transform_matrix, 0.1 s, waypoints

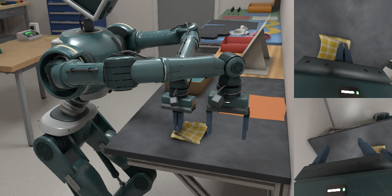R 578 -191 892, 0 0 -100, -100 -1 0, 90. L 396 -73 824, 0 0 -100, -99 13 0, 3. Base. Camera 683 -1078 1358, -35 86 -37, 93 36 -4
right matrix: 0.005 -1.000 0.001 0.578 -1.000 -0.005 -0.003 -0.191 0.003 -0.001 -1.000 0.892; gripper: 0.090
left matrix: -0.127 -0.992 -0.002 0.396 -0.992 0.127 0.000 -0.073 0.000 0.001 -1.000 0.824; gripper: 0.003
base: 0.000 0.000 0.000

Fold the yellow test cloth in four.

left matrix: 0.158 -0.987 0.000 0.391 -0.987 -0.158 -0.001 -0.068 0.001 0.000 -1.000 0.844; gripper: 0.004
